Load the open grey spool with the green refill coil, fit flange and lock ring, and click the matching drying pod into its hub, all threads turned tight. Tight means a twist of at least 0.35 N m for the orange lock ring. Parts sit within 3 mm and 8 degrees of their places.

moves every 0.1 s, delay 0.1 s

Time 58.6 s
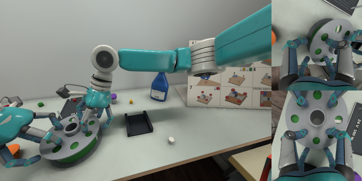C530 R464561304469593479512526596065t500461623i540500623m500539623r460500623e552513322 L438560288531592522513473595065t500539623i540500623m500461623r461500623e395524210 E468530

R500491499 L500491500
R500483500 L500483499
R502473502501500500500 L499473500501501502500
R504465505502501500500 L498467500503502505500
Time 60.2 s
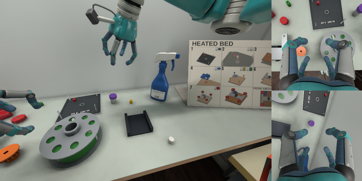C530 R485513339466588533525475594065t500461623i540500623m500539623r460500623e571483334 L428540290490585551556462574065t500539623i540500623m500461623r461500624e386512211 E468530

R510484514507502500500 L500499499
R506489509505501500500
R503494504
hold
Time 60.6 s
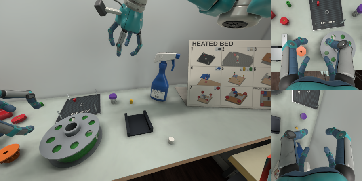C530 R488507345466584542528466590065t500461623i540500623m500539623r460500623e576479334 L428540290490585551556462574065t500539623i540500623m500461623r461500624e386512211 E468530

hold
L500498499
B500499504
B500499511
B500499520
R500498498 L500499498 B500500529
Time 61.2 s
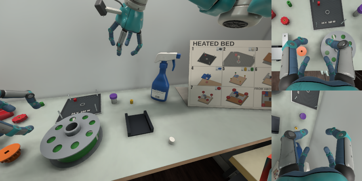C531 R488507345466584542528466590065t500461623i540500623m500539623r460500623e576479333 L428540290490585551556462574065t500539623i540500623m500461623r461500624e386512211 E468530

B500501536
R499499499 B500502542
L500499500 B500503548
B500505554
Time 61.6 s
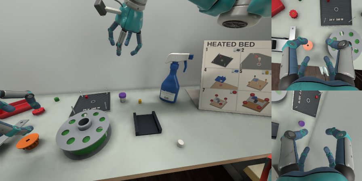C530 R488506345466584542528466590065t500461623i540500623m500539623r460500623e575479334 L427540290490585551556462574065t500539623i540500623m500461623r461500624e385512211 E468530

L499499499 B500506560
B501508565
R499499500 B501510568
B501512571
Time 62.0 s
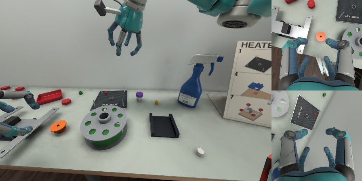C530 R488507345466584542528466590065t500461623i540500623m500539623r460500623e575479334 L427540290490585551556462574065t500539623i540500623m500461623r461500624e385512211 E468530

B500514574
B501517576
B501520577
R498499500 B502522576
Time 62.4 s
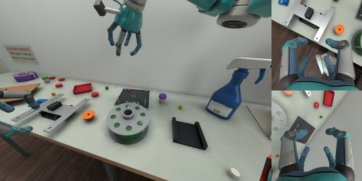C530 R488507345466584542528466590065t500461623i540500623m500539623r460500623e571479336 L427540290490585551556462574065t500539623i540500623m500461623r461500624e385512207 E468530

L500499500 B501524575
B501527570
B501530569
B501533567
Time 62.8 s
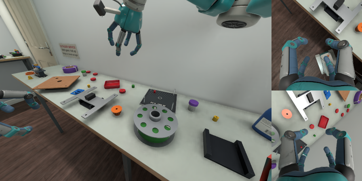C530 R488507345466584542528466590065t500461623i540500623m500539623r460500623e575479334 L427540289490585551556462574065t500539623i540500623m500461623r461500624e385512211 E468530

B500536559
B499538553
B499541549
B499544546
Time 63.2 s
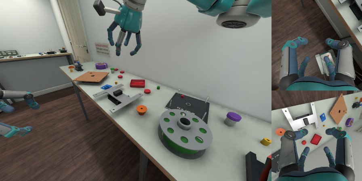C530 R488507345466584542528466590065t500461623i540500623m500539623r460500623e575479334 L427540289490585551556462574065t500539623i540500623m500461623r461500624e385512210 E468530

B499546539
R500499500 B498548531
B497550522
B497552518
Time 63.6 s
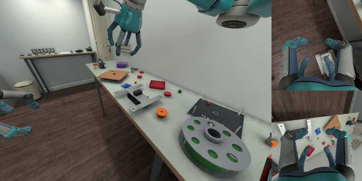C530 R488507345466584542528466590065t500461623i540500623m500539623r460500623e574479335 L427540289490585551556462574065t500539623i540500623m500461623r461500624e386512209 E468530

B496553522
B496554517
B496554515
B497554516
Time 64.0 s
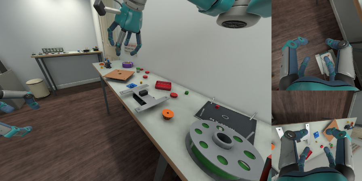C530 R488507345466584542528466590065t500461623i540500623m500539623r460500623e575479334 L427540289490585551556462574065t500539623i540500623m500461623r461500624e386512210 E468530

B501555516
L499499499 B506555509
R498500501 B513556487
L501499503 B519555478
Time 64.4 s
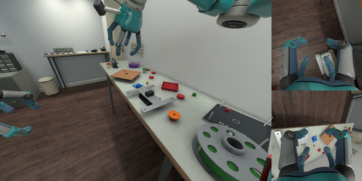C530 R488506345466584542528466590065t500461623i539500623m500539623r460500623e575479334 L427540289490585551556462574065t500539623i540500623m500461623r461500624e385512211 E468530

B524555477
B530554477
B536554477
B541553478
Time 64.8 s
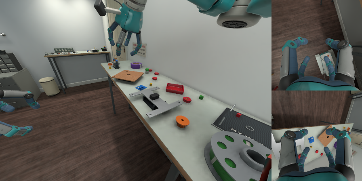C530 R488507345466584542528466590065t500461623i539500623m500539623r460500623e574479335 L427540290490585551556462574065t500539623i540500623m500461623r461500624e384512212 E468530

B546552478
B551551478
B554551478
B560550478
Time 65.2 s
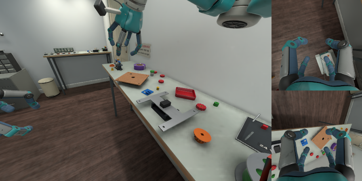C530 R488507345466584542528466590065t500461623i539500623m500539623r460500623e575479334 L427540290490585551556462574065t500539623i540500623m500461623r461500624e385512211 E468530

B564549478
R500500502 B565547478
B568546478
B570545478
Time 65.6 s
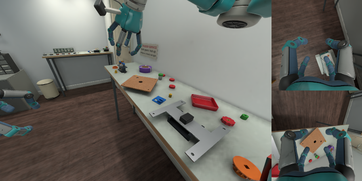C531 R488507345466584542528466590065t500461623i539500623m500539623r460500623e574479336 L427540290490585551556462574065t500539623i540500623m500461623r461500624e384512213 E468530

B572544478
B574543478
B576541478
B575540478
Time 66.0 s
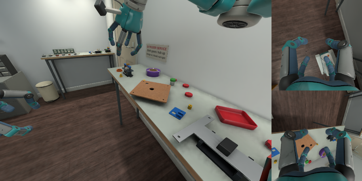C530 R488507345466584542528466590065t500461623i539500623m500539623r460500623e575479334 L427540290490585551556462574065t500539623i540500623m500461623r461500624e385512211 E468530

B577539478
B577538478
B576537478
B574535478
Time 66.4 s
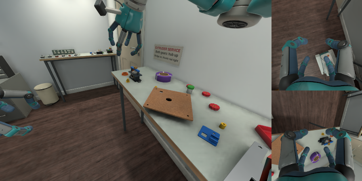C530 R488507345466584542528466590065t500461623i539500623m500539623r460500623e575479334 L427540290490585551556462574065t500539623i540500623m500461623r461500624e385512211 E468530

B573534478
L502498498 B572533478
B569532478
B567531478
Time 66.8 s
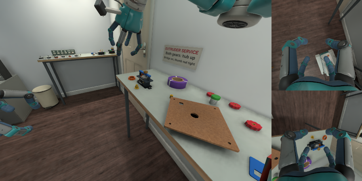C530 R488507345466584542528466590065t500461623i539500623m500539623r460500623e576479334 L427540290490585551556462574065t500539623i540500623m500461623r461500624e385512211 E468530

B563530478
B561529477
B557528477
B553527477
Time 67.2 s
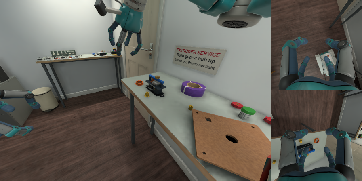C531 R488507345466584542528466590065t500461623i539500623m500539623r460500623e576479333 L428540290490585551556462574065t500539623i540500623m500461623r461500624e386512211 E468530

B549526477
B545526478
B539525478
B534524477
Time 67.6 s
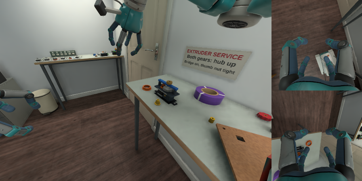C531 R488507345466584542528466590065t500461623i539500623m500539623r460500623e576479333 L428540290490586551556462574065t500539623i540500623m500461623r461500624e386512210 E468530

B530524477
B525524477
B519523477
B513523477
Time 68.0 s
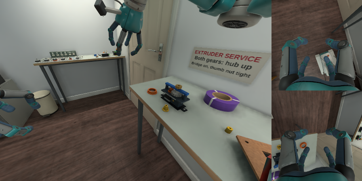C531 R488507345466584542528466590065t500461623i539500623m500539623r460500623e576479333 L428540290490586551556462574065t500539623i540500623m500461623r461500624e386512210 E468530

B508523477
hold
hold
hold
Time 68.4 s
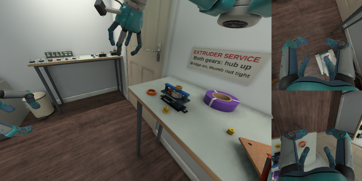C531 R488507345466584542528466590065t500461623i539500623m500539623r460500623e576479333 L428540290490585551556462574065t500539623i540500623m500461623r461500624e386512210 E468530

hold
hold
hold
hold
